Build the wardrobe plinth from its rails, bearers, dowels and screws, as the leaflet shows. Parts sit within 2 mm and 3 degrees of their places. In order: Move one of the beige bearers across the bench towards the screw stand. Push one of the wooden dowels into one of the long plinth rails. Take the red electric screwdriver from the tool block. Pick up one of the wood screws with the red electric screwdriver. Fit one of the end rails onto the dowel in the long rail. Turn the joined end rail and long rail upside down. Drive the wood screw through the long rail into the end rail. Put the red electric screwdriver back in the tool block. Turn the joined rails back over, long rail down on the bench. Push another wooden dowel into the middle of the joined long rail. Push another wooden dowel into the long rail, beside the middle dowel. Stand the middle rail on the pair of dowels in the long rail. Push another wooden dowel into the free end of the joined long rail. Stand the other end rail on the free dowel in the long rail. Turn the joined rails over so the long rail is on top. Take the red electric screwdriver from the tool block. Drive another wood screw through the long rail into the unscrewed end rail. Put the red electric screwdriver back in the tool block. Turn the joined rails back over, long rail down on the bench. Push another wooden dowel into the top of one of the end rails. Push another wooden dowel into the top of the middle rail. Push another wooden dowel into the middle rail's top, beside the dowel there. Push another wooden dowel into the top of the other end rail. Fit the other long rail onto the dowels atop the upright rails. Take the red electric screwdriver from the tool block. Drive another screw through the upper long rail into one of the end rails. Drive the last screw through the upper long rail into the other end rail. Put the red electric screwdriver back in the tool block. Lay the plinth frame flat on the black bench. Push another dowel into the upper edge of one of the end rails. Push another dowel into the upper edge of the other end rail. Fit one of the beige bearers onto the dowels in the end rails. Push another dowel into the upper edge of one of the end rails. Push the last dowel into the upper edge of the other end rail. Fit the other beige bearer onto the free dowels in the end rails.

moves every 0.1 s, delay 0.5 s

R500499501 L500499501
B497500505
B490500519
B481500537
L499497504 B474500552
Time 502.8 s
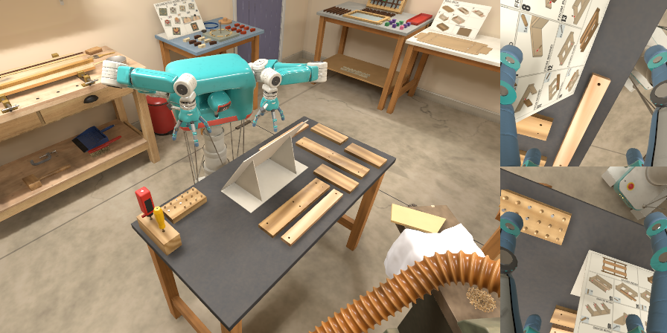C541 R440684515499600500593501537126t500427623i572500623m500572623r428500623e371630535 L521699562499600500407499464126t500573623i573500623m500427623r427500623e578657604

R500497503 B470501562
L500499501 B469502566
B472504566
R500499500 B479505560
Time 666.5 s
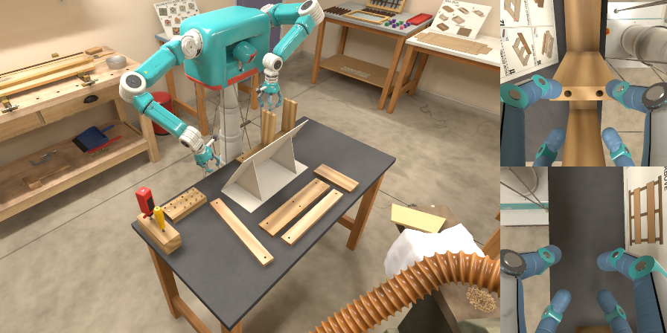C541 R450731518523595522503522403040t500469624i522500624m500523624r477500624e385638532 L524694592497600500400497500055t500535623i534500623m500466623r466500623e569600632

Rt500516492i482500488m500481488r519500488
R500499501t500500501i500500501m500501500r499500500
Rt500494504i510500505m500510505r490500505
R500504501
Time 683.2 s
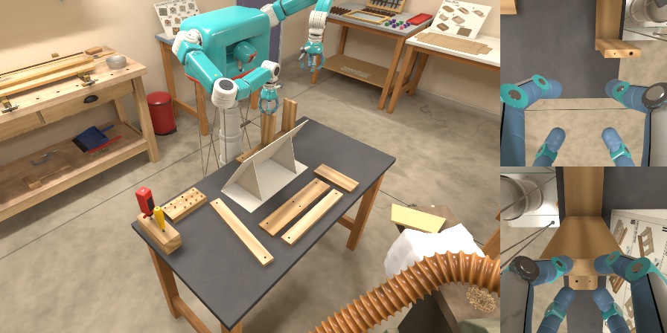C541 R522701589500600500501500400030t500478623i522500623m500522623r479500623e473650536 L571655608497600500400497500055t500535623i534500623m500466623r466500623e592582675

R500477497500505500500
R504473488500514500500
R507476479500524501500
R508485474500530501500
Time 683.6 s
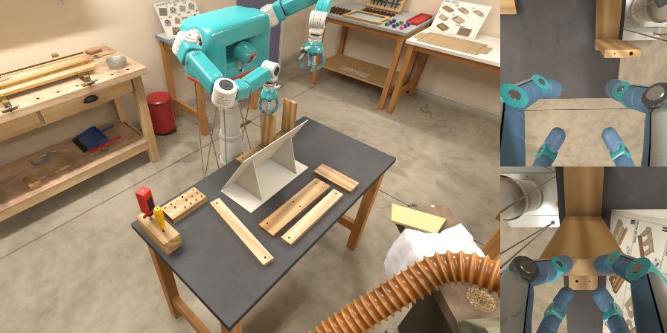C541 R522701589500600500501500400030t500478623i522500623m500522623r478500623e473650536 L571655608497600500400497500055t500535623i534500623m500466623r466500623e592582675

R507493473500531500500
R506498474500531500500
R506500476500532500500
R504503479499532500500
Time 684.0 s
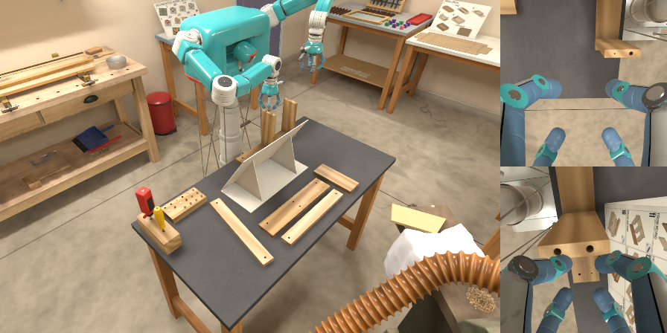C541 R523692585500600500486500401032t500477623i523500623m500523623r478500623e473646535 L571655608497600500400497500055t500535623i534500623m500466623r466500623e592582675

R502506482499531500500
R500508485500532500500
R499510488500532500500e491514500
R497512490499531500500
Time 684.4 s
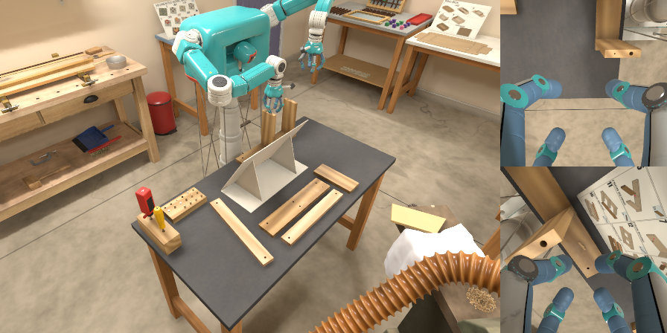C541 R526690572500600500437500422032t500477623i523500623m500523623r477500623e468645531 L571655608497600500400497500055t500535623i534500623m500466623r466500623e592582675

R496514492499531500500
R495516493500532500500
R494518495500532500500
R492519497500531500500
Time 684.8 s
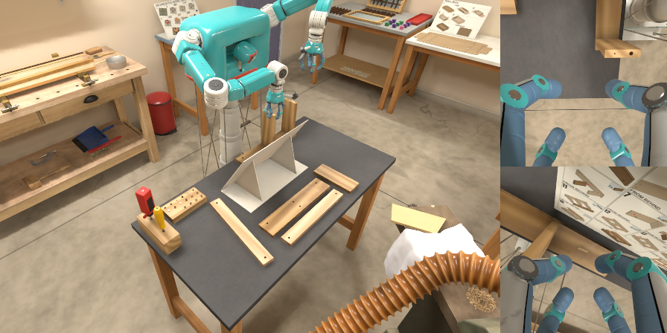C541 R527694565500600500408500460032t500477623i523500623m500523623r477500623e465649530 L571655608497600500400497500055t500535623i534500623m500466623r466500623e592582675

R491520500500531500500
R490522502499532500500
R489525504499532500500
R487528506500532500500
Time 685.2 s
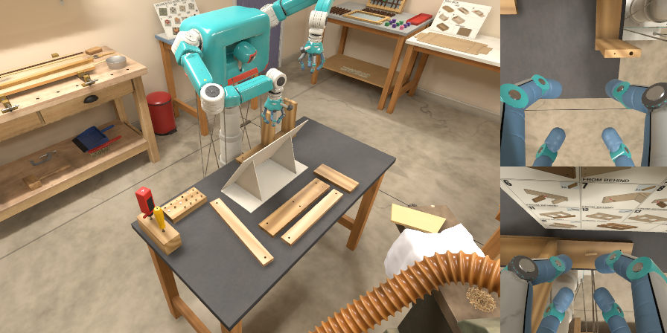C541 R525700562500600500400500501032t500477623i523500623m500523623r477500623e462653531 L571655608497600500400497500055t500535623i534500623m500466623r466500623e592582675

R485530509500532500500
R483533512500532500500
R482534515500531500500e481531517
R481535516500530500500
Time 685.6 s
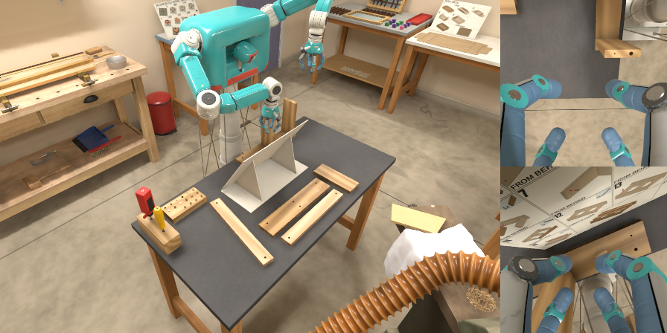C541 R521712562500600500415500552032t500477623i523500623m500523623r477500623e456663533 L571655608497600500400497500055t500535623i534500623m500466623r466500623e592582675

R482533515500529500500
R485526512499523500500
R489519510499517500500
R495510506500509500500
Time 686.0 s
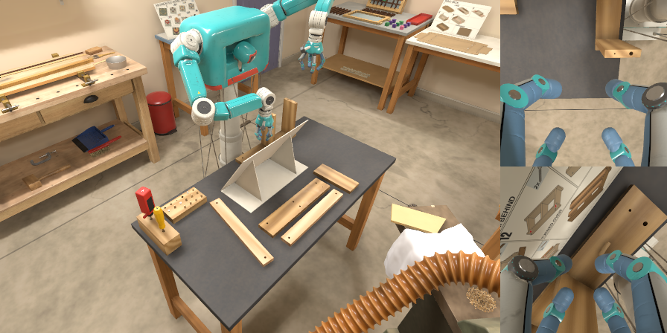C541 R514726567500600500449500586032t500477623i523500623m500523623r477500623e448675539 L571655608497600500400497500055t500535623i534500623m500466623r466500623e592583675

hold
hold
R499498500
R499500500
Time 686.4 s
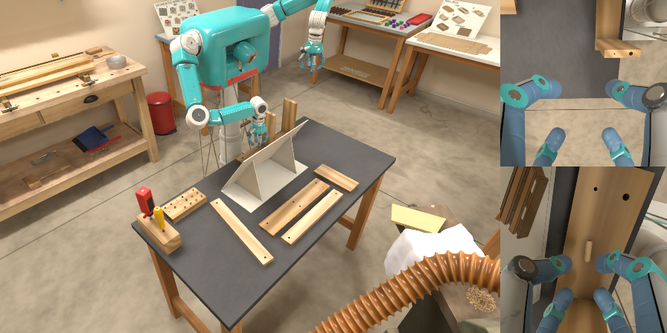C541 R508738572500600500482500598032t500477623i523500623m500523623r477500623e441684546 L571654608497600500400497500055t500535623i534500623m500466623r466500623e592583675

R499507499
R499515499500501500500
R500519499
R500519500500501500500
R500518500
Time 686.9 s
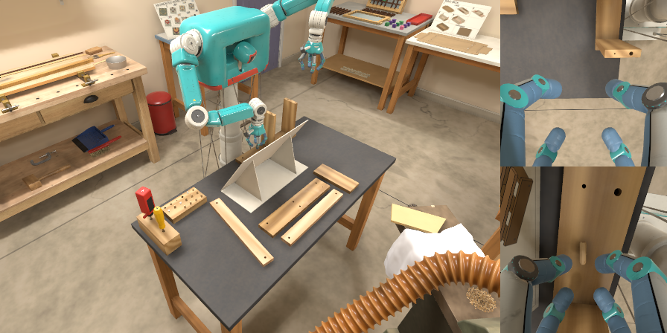C541 R508739572500600500484500599032t500477623i523500623m500523623r477500623e441685546 L571655608497600500400497500055t500535623i534500623m500466623r466500623e592583675

R500515500
R499509500
hold
R499500501
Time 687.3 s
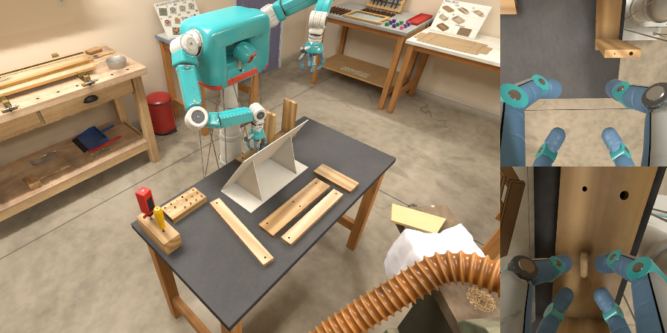C541 R508747572500600500485500599032t500477623i523500623m500523623r477500623e440687548 L571655608497600500400497500055t500535623i534500623m500466623r466500623e591583675

hold
Rt500503500i497500500m500498500r502500500
Rt500505500i495500500m500495500r505500500
R499501501i495500500
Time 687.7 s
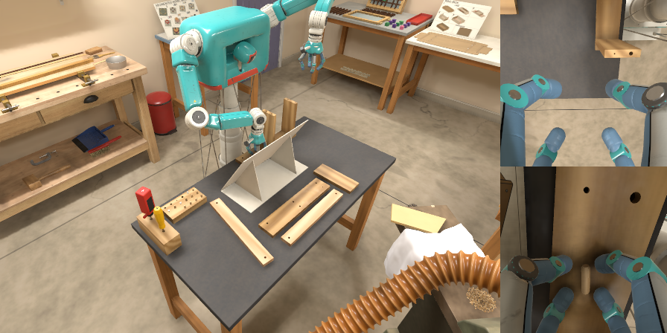C541 R508752572500600500486500599032t500477623i523500623m500523623r477500623e440688550 L571654608497600500400497500055t500535623i534500623m500466623r466500623e592583675

Rt500505500i495500500m500495500r505500500
R499502501t500505500i495500500m500495500r505500500
Rt500505500i495500500m500495500r505500500
R499503502t500505500i495500500m500495500r505500500
Rt500505500i495500500m500495500r505500500
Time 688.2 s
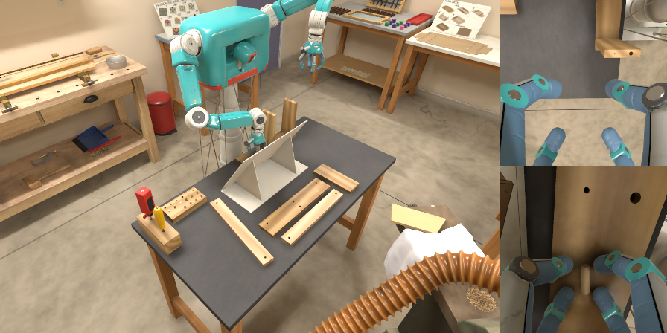C541 R508752571500600500486500599028t500479623i521500623m500521623r479500623e440688550 L571655608497600500400497500055t500535623i534500623m500466623r466500623e592583675

Rt500505500i495500500m500495500r505500500
Rt500501500i498500500m500499500r501500500
Rt500504497i494500496m500494496r506500496
Rt500506497i491500495m500491495r509500495
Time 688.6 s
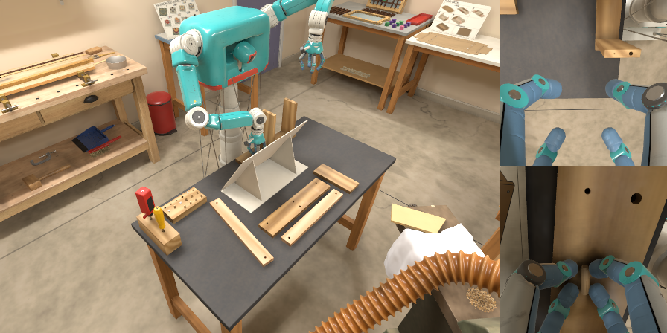C541 R508752571500600500486500599016t500485623i515500623m500515623r486500623e440688550 L571655608497600500400497500055t500535623i534500623m500466623r466500623e592583675

Rt500506497
Rt500504498i493500497m500493497
hold
hold
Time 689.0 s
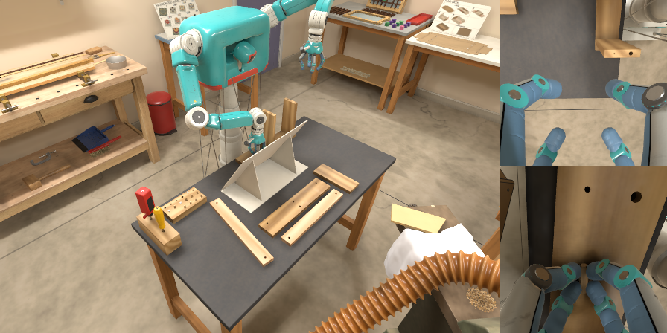C541 R508752572500600500486500599011t500488624i512500624m500512624r488500624e441688550 L571655608497600500400497500055t500535623i534500623m500466623r466500623e592583675

R498499501
R498495501
R498492501m500494497
R499490500t500504498m500493497r508500496
R500489500t500505498i492500496m500492496r509500495
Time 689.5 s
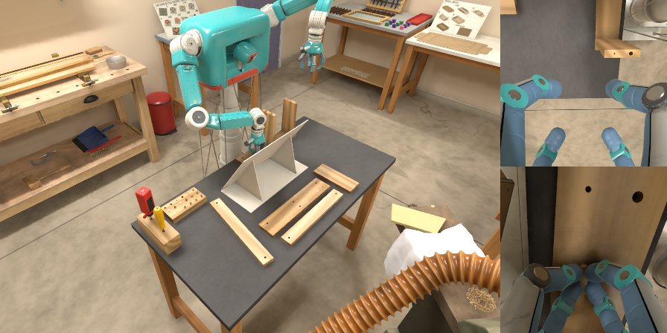C541 R508752571500600500486500599008t500489622i511500622m500511622r489500623e441688550 L571655608497600500400497500055t500535623i534500623m500466623r466500623e592583675

R500489501t500505497i491500495m500491495r511500494
R500489501t500506497i489500494m500489494r512500493
R500490500t500507496i488500493m500488493r513500492
R500493500r514500492
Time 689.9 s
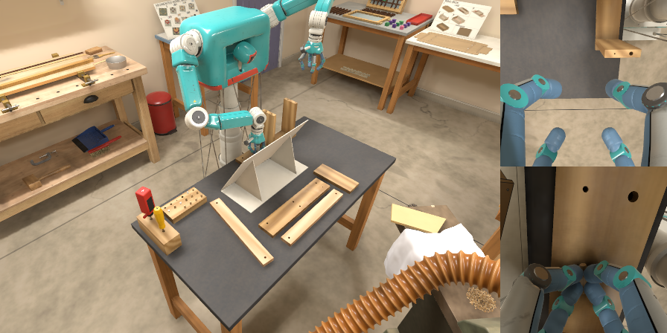C541 R508750572500600500486500599006t500490622i510500622m500510622r490500622e440687549 L571655608497600500400497500055t500535623i534500623m500466623r466500623e592583675

hold
hold
R499487501500501500500
R499475501
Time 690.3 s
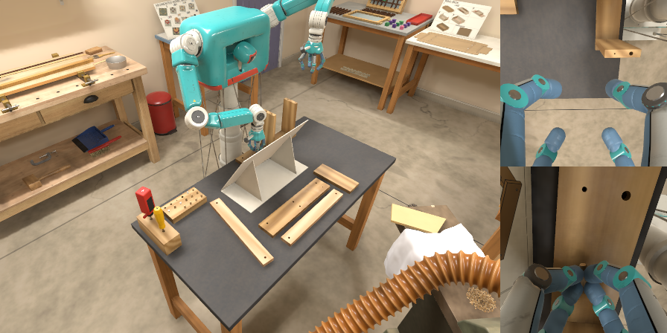C541 R508746572500600500486500599006t500490622i510500622m500510622r490500622e440686548 L571655608497600500400497500055t500535623i534500623m500466623r466500623e591583675

R500466500500502500500
R500462500500503500500
R500460500e508483485
R500460500500502500500e513474478
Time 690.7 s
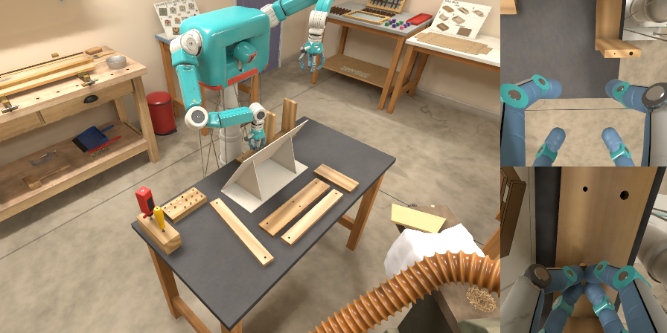C541 R508744572500600500486500599006t500490622i510500622m500510622r490500622e440686547 L571655608497600500400497500055t500535623i534500623m500466623r466500623e592583675

R500460500500503501500e514469476
R500460501e515467478
R500460501500502500500e514465479
R499460500500503500500e513463480
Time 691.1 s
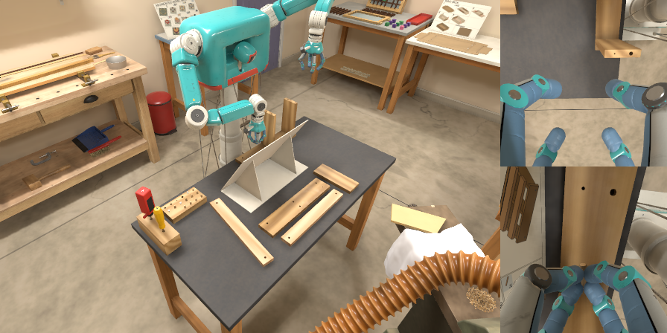C541 R508730572500600500489500599006t500491622i510500622m500510622r490500622e442681543 L571655608497600500400497500055t500535623i534500623m500466623r466500623e592582675

R500460501e514460482
R502462504501502501500e516461486
R508471511501503501500e521475497 L500498501
R514482519500503500500e526489507
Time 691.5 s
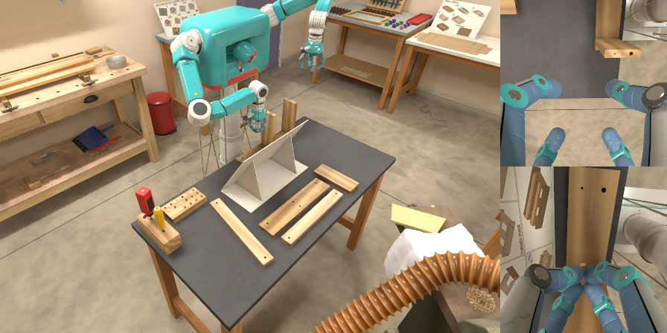C541 R508713572500600500492500600006t500491622i510500622m500510622r490500622e448667533 L571655608497600500400497500055t500535623i534500623m500466623r466500623e592582675

R519490524500502500500e531488510
R520496526500502500500e532490513
R519500525500502500500e528497515
R518502524
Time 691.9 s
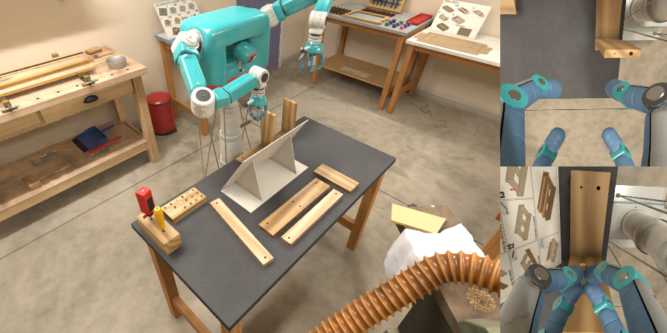C541 R508698572500600500495500600006t500491622i510500622m500510622r490500622e453654527 L571655608497600500400497500055t500535623i534500623m500466623r466500623e592583675

R512507517500501499500
R506511510
R502508504
R500502501500500500500
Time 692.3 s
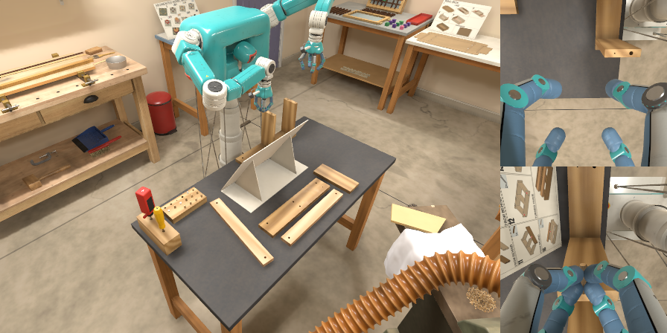C541 R517693583499600500499500600006t500491622i510500622m500510622r490500622e469648533 L571654608497600500400497500055t500535623i534500623m500466623r466500623e592582675

hold
hold
R499501501
R500504502
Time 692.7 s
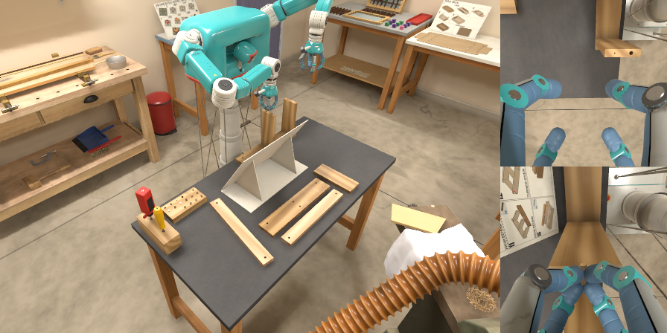C541 R522697589500600500501500600006t500491622i510500622m500510622r490500622e473650536 L571654609497600500400497500055t500535623i534500623m500466623r466500623e592582675

R500505503
R500505502
hold
R499500501
hold
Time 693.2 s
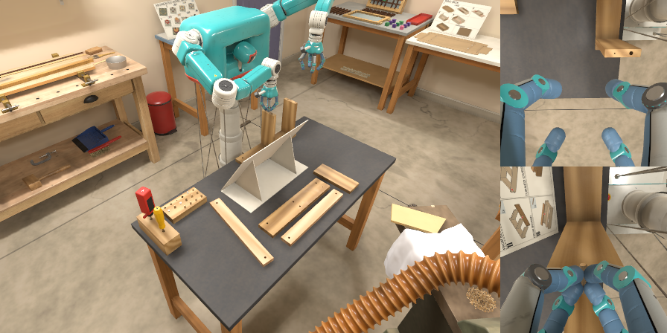C541 R522698589500600500501500600006t500491622i510500622m500510622r490500622e473651537 L571654608497600500400497500055t500535623i534500623m500466623r466500623e592582675

hold
hold
R500500501
hold
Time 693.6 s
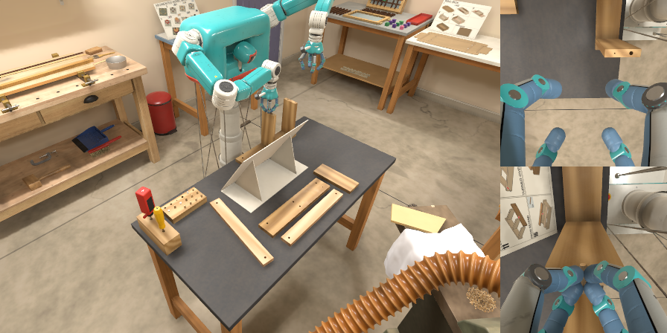C541 R522700590500600500501500600006t500491622i510500622m500510622r490500622e473652537 L571654608497600500400497500055t500535623i534500623m500466623r466500623e592582675

hold
hold
R499499500
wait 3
R499500501
hold
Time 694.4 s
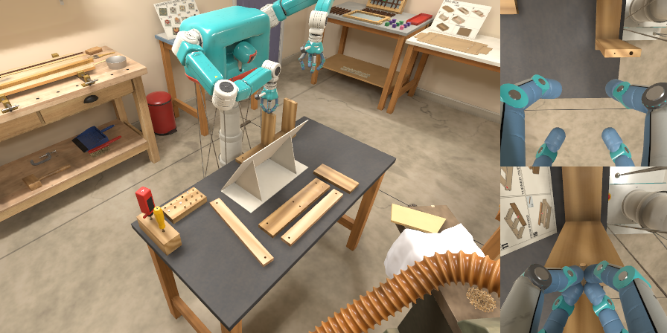C541 R523701590500600500501500600006t500491622i510500622m500510622r490500622e473652537 L571654608497600500400497500055t500535623i534500623m500466623r466500623e592582675

hold
R499499500
R499498500
R499497500
R498498499
hold
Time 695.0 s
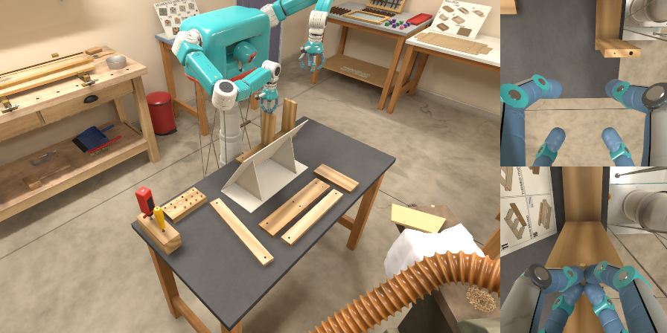C541 R522701590500600500501500600005t500491622i509500622m500510622r490500622e473652537 L571654608497600500400497500055t500535623i534500623m500466623r466500623e592582675

R499501500
hold
hold
Rt500505498i491500495m500491495r510500495
Rt500502499i497500498m500497498r503500498
